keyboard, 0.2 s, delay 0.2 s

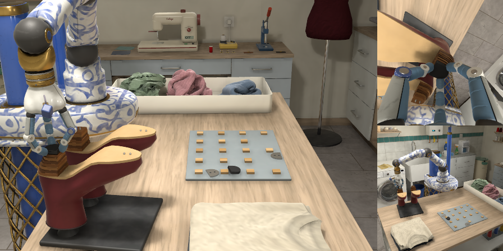R -317 395 917, 2 100 2, -99 2 16, 29, tips 0 -22 145, 19 11 145, -19 11 146. Base. Camera 637, -1 36 93, 100 2 0

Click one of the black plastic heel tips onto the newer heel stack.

> f5 x15
